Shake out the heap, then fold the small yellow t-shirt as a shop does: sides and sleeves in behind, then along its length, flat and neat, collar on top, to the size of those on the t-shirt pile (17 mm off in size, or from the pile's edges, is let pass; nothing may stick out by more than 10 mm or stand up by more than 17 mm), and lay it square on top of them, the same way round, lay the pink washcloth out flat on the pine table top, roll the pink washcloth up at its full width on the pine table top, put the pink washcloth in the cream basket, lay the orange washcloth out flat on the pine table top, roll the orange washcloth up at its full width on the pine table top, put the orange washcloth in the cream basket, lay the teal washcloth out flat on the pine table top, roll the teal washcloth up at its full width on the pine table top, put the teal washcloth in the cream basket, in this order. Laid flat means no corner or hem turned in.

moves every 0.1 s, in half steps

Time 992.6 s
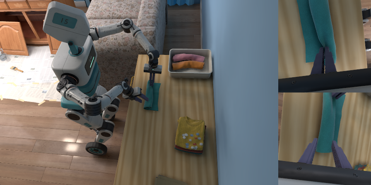C553 R468863504548586517588454488045e409768432 L481869545486597479401489513004e446781615

R494534502499500491500e506542491
R501530502e504546492
R504524499
R506516498
R503510498
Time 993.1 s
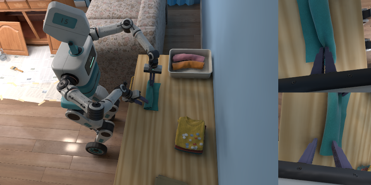C553 R468870504551584516586450489045e410777431 L481869545486597479401489513004e446781615

R500504500
hold
hold
hold
L504502499499500496517
L509500499499502491500
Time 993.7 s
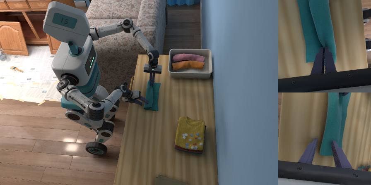C553 R468870504551584516586450489045e410777431 L481869545488597479401490513004e446781615

L512500499499502491500
L512500499499500491500
hold
hold
hold
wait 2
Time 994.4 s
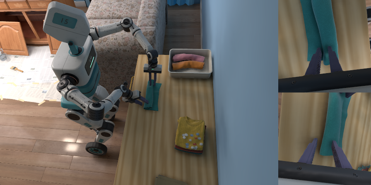C553 R468870504551584516586450489045e410777431 L483869544493597478401495513021e445780616

L500488500500500493500
L500474500500500486500
L502466499497500482500
L500468497498500484500
L500482500499500491500
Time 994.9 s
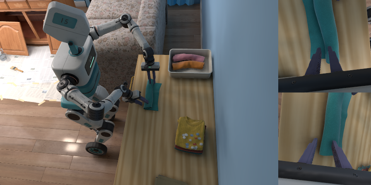C553 R468870504551584516586450489045e410777431 L483864544503597477401506513021e444773621

hold
L500500500500500500500
hold
hold
L496498501500500493524
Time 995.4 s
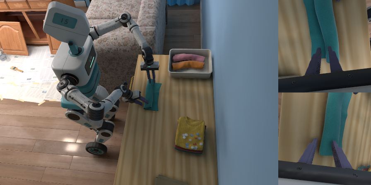C553 R468870504551584516586450489045e410777431 L483862544505597477401509513021e443773621

L490496503498500487500
L482494503497500482500e487468519
L478494503498500477500
L476496505496500471500
L476498505495500469500e486480522
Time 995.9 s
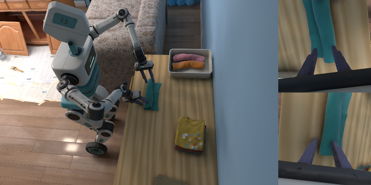C553 R468870504551584516586450489045e410777431 L479861545525594475405528513045e440764626

L478500503495500472500e493504525
L482504503497500475500e499514516
L486518500498500480500
L490532500498500484500
L496534501499500491500
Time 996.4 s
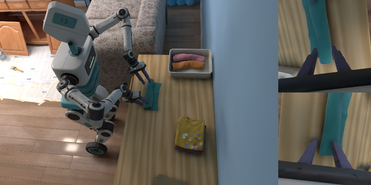C553 R468870504551584516586450489045e410777431 L474865546544585471414549512045e440769629

L500530500
L504522499
L504516499
L503508500
L500504500
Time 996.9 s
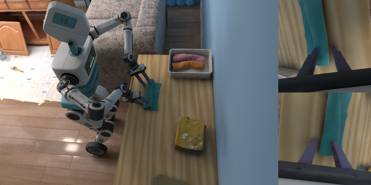C553 R468870504551584516586450489045e410777431 L474870546545584471414550512045e441773629

hold
hold
R502502499500500500492 L502500499499500498492
R503502500
L500502500
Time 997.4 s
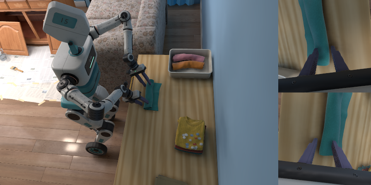C553 R468870504551585516586450489038e410777431 L474870545546584471414551511037e441774629

R503502500
hold
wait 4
R500500500500500500491 L502502499500500500491
hold
R500502500500502500500 L500504500501500502500
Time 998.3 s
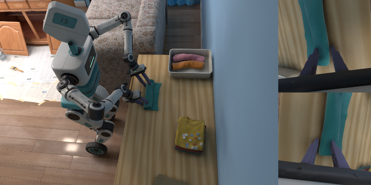C553 R468871504551584516586450489037e410778431 L475871545546584471415551511037e441774629

hold
hold
hold
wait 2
R500502500500500500492 L500502500500500500492
R500504500 L500504500
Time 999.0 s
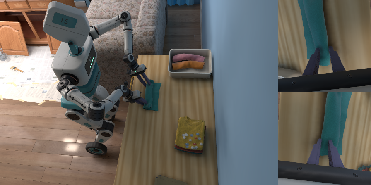C553 R468871504551584516586450488020e411778431 L474871545545584471414550512028e441774629

hold
R500504500500498500500 L499504498
L497502500500500500497
L500502500
hold
hold
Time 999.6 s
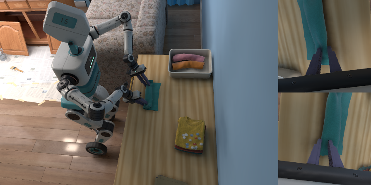C553 R468872504551584516586450489020e411778431 L474871545546584471414550512019e442775628

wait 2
R500500500500500500495 L500502500501498502495
L500504500
R500502500500502500495 L500504500500500500500
hold
R501502502500500500495 L500504503498500501495
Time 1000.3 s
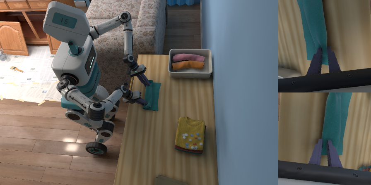C553 R468872504551584516586450488015e411779431 L474872545546584472414550511016e442775628

hold
L500506500501500502495
hold
R502500499500500500497 L500504500500500500495
hold
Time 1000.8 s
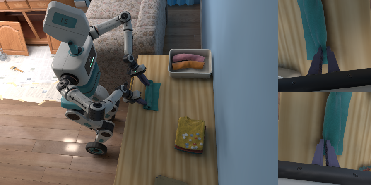C553 R468872504551584516586450488007e411779432 L474871545546584471414550511013e442775628

R502500499500500500497
hold
hold
hold
R496500501500500503500 L495506503501500504500
R490498500499500506500 L491504504501500509500
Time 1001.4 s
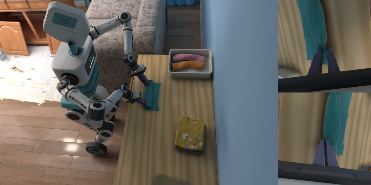C553 R468872504550585516586451488004e411778431 L474871546545585471414549511013e441775629

R484496502500500507500 L482502503503500510500e499502508
R478494503501500512500 L476500505502500513500e497504510
R475492503502500516500 L472498505503500518500
R473492504503500522500 L470496507503500522504
R478492501504500529500 L476494505504500529500
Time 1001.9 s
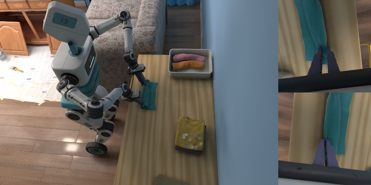C553 R461870505537591517593465488004e410774432 L467870547531591473407535512013e441773630

R487490499504500534500 L485492503506500535500
R497490500506500535500 L496490501504500537500
R503492500507500537500 L502490499502500538500
R504494499508500536500 L504494499500500537500
R504494499508500536500 L506494498500500537500
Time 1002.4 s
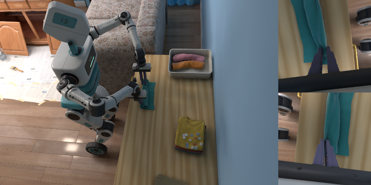C553 R462867505505597524599498486004e412773435 L467868547498597476401501513012e441774628

R507494500508500536500 L506494498501500536500
R507496500507500534500 L506494498501500536500
R506496498507500534500 L507496500501500536500
R506496498507502534500 L507498500501500536500
R509498499506502535500 L509498499503500535504
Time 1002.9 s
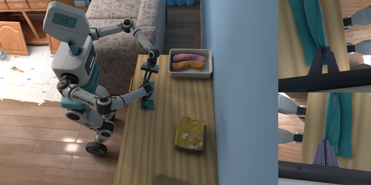C553 R463866504474591531594532487004e420782443 L469867546465591477407467513012e445784618

R510498497506500535500 L510498497502498533500
R513498498507500530500 L516498498504498529500
R518500497503502522500 L519498499502500523500
R524502495 L522500497501500509500
R527502496499500498500 L528502497502500496500
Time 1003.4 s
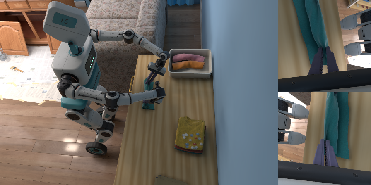C553 R468865504456583535585551488004e427791459 L474866545448582478415449512011e447793600

R528502495496498491500 L529502496503500490500
R530504493493498487500 L531504495503500488500
R533506494494500485500 L532506497501502484500
R533506494493498483500 L531506495500502480500
R531508492493498476500 L532510497501500474500
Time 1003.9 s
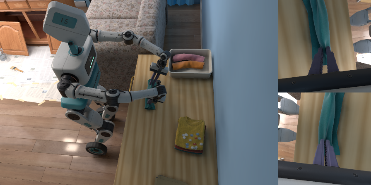C553 R476867502467590530592538488004e428790462 L482867544460589480409461512011e447792596

R528510495492498469500 L531512495501500467500
R524512495492500469500e482464454 L525512497498500467500e501462553
R518510497495500472500e485468462 L519508499498500470500
R513508498495500476500e484474467 L514508500498500477500
R508508497496500483500 L509508499500500483500
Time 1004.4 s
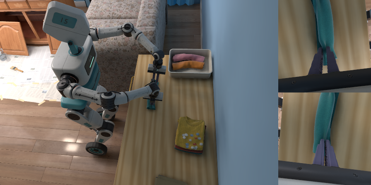C553 R481869501491597524598513487004e425782452 L487869543484596479402486513012e447785608

R506504498499500491500
L503506500
hold
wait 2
R499502498 L498506501 B501500500
R496502501 L497506502 B502500500
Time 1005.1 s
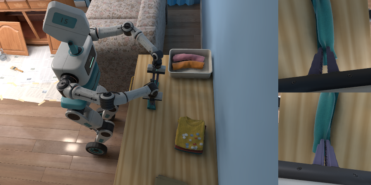C553 R482869501493597524599510487004e424781450 L487870543486597479401489513012e447783609

R493504500 L492504503 B504500500
R488504501 L490504503 B506500500
R484502502 L485506503 B508500500
R481502501 L482506503e499490508 B510500500
R480504502 L481504504 B511500500
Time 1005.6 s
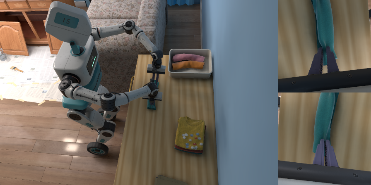C553 R481869501493597524599510487004e426780447 L487869543486597479401489513012e450781611

R477504502 L478506503 B512500500
R475502503 L475506506 B513500500
R472502503 L472504505 B514500500
R471504504 L472504505 B514500500
R470504502 L469506505 B515500500
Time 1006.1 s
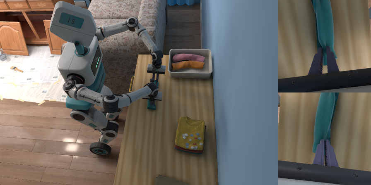C553 R481869501493597524599510487004e430778442 L487869543486597479401489513012e456779615

R470502502 L469506505 B516500500
R468502503 L469506505 B516500501
R468504503e490484490 L469506505 B516500501
R468502503e491484491 L469504508 B516500500
R471502504 L470504507 B516500500
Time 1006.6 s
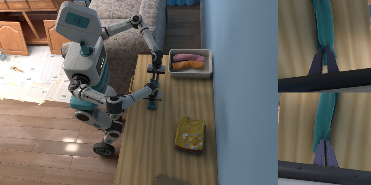C553 R482869502493597524599510487004e436774437 L487869543486597479401489513012e463776619

R471504504 L472506505 B515500500
R472502503 L472506505 B514500500
R475502503 L475504506 B513500500
R477504502 L477504506 B512500500
R480504502 L479506505 B511500500
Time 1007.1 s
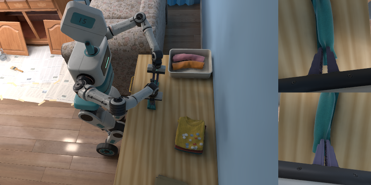C553 R482869501493597524599510487004e442773434 L487869543486597479401489513012e470774621

R482502503 L482506506 B510500500
R484502502 L486506505 B508500500
R488502501 L488504504e499492498 B507500500
R493502500 L492504503 B505500500
R496502501 L497506502 B503500500
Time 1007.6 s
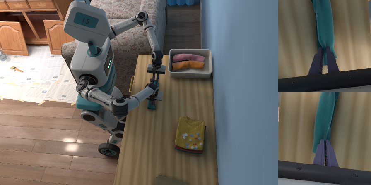C553 R482869502493597524599510487004e445772432 L487869543486597479401489513012e474773622

hold
L500504503
hold
hold
R504500499500500497517 L500500500500500500500
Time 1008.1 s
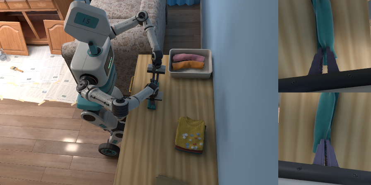C553 R482869502493597524599510487004e445772432 L487869543486597479401489513012e474773622

R509500499499500496500
R512500496498500494500
R512500496498500494500
R507500500499500496500
R503500500
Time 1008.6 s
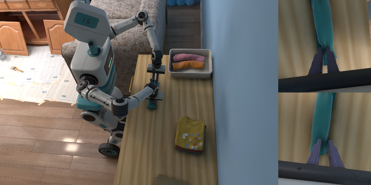C553 R484869501497597523599506487021e444771431 L487869543486597478401489513012e474772622

hold
hold
hold
hold
R500488500499500491500
R502472499498500484500
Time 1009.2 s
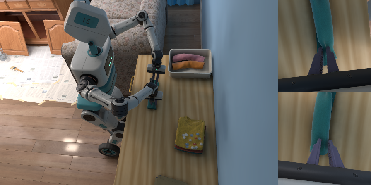C553 R484868501500597523599503487021e444770431 L487869543486597478401489513012e474772622

R502466499497500482500
R500468500498500484500
R500482500497500490500
R500494500
R501500502500500500500
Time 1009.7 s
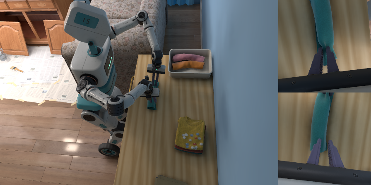C553 R484861501512597521599491487021e440765429 L487869543486597478401489513012e474772622

hold
R500500500500500500525
R494500499499500496500
R486498500499500488500
R480496502499500481500
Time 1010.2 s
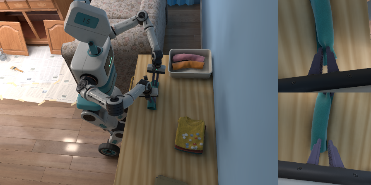C553 R483861501516597520598487487021e439764428 L487869543486597478401489513012e474772622

R475494503497500475500e483502483
R474496501496500471500
R477498502495500469500
R481500504496500471500
R483508504497500475500
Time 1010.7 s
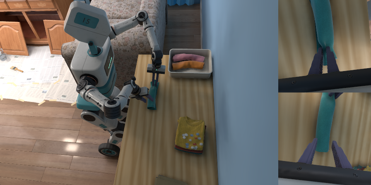C553 R476860502541590517591461488046e436765425 L487869543486597478401489513012e474772622

R487522502499500481500e512546496
R490534503500500486500e514564495
R496534501499500491500e511556495
R500530500e506546498
R504524499e500534493
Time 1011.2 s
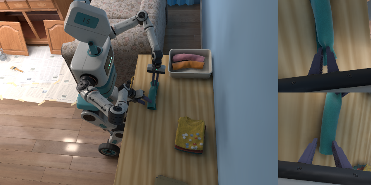C553 R474868502551585516586450488046e439779423 L487869543486597478401489513012e474772622

R506518498e497526492
R504510499
R500504500
hold
hold
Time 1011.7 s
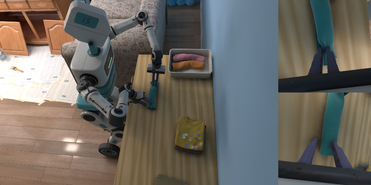C553 R475870502551585516586450488046e439783423 L487869543486597478401489513012e474772622

L507502500500500497517
L512502499500500493500
L514502500501500492500
L513502498501500492500
L509502499
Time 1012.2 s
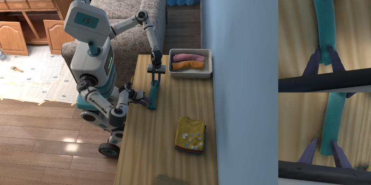C553 R475870502551585516586451488046e439783423 L490869543492597479401494513029e473771621

hold
hold
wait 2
L500486500499500491500
L502470499497500485500
L503464500497500482500
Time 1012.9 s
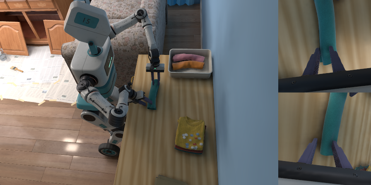C553 R475870502551585516586450488046e439782423 L490865543499597477401502513029e472768623

L501466502497502482500
L500480500
L500494500
L500500500500500500500
hold
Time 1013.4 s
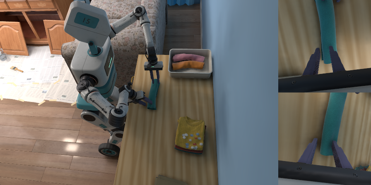C553 R475870502551585516586451488046e439783423 L490861543505597476401509514029e470764625

L500500500
L500500500500500500517
L496498501501498494500
L488496501499498488500
L481496501498500480500
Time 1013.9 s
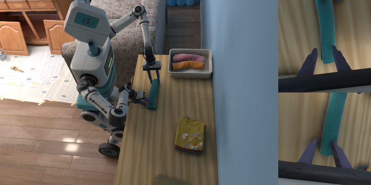C553 R475870502551585516586450488046e439782423 L488861543512596476402515513046e469762625

L476496505497500475500e489480505
L476496505496500471500e494496509
L478496503497500468500e501506504
L481500501496500471500
L484506499497500475500
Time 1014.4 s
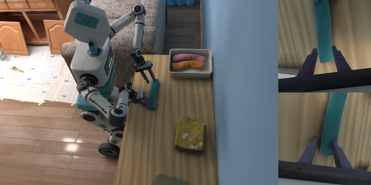C553 R475870502551585516586450488046e439783423 L482860544537589473410542512046e469761626

L486522500499500481500
L491534501497500485500
L496536501
L500532500499500496500
L503524500e507536500
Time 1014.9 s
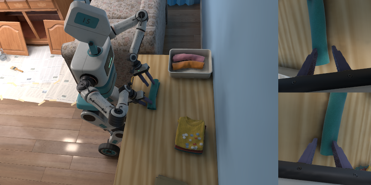C553 R475870502551585516586450488046e439783423 L480869544546584471414550512046e473771623

L504518499e504532509
Le501520504
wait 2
L500500500
hold
R502500499500500500487 L500502500501500502488
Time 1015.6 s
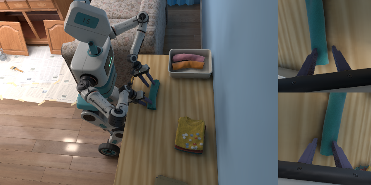C553 R475870502551585516586450488046e439783423 L481870544546584471414550511046e473776624

R503502500 L502502499
R504502499 L504502499498500501500
R503502500499500498500 L504504499
R503502500
hold
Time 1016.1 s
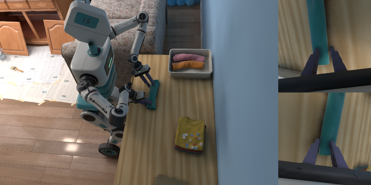C553 R475871502552584515586450489033e439783423 L482871544545584471414550511034e473776624

hold
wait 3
R500502500500500500488 L500502500500500500487
R500504500 L501504502
L501506502
R499504498501500502500 L500506500
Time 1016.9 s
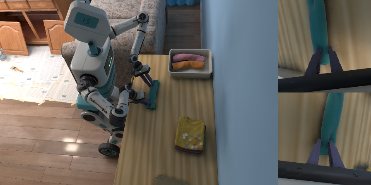C553 R475871502552584515586450489022e439783423 L482871544545584471414550511021e473776624

hold
hold
R500502500
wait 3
R500502500500500500494 L498504501501500502494
R500504500 L498506501
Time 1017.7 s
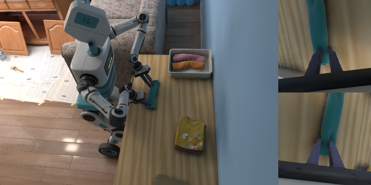C553 R475871502551584516586450488022e439784423 L482871544546584471414550511021e474777624

hold
R502504499 L498506501
R500504500500500500494
L498506501501500502494
R500504500498498501494
